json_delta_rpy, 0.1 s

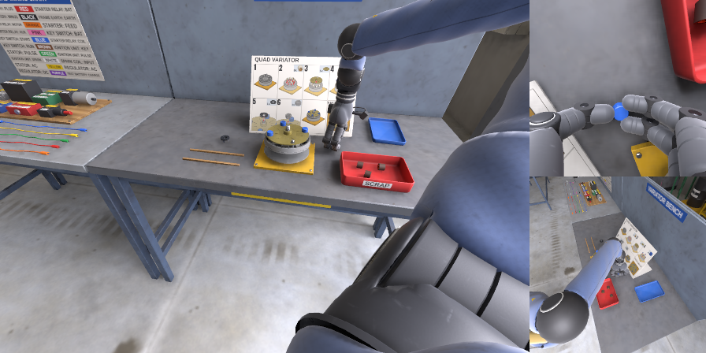R 500 -783 9, 1 0 -100, -24 97 0, 8, tips 0 -16 157, 15 15 160, -15 15 160. Base. Head -43 39. Camera 116 -67 484, 57 -53 -63, -68 -73 0

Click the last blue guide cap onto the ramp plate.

{"arm": {"position": {"x": -0.6, "y": 0.5, "z": 6.4}, "grip": 0.00}}
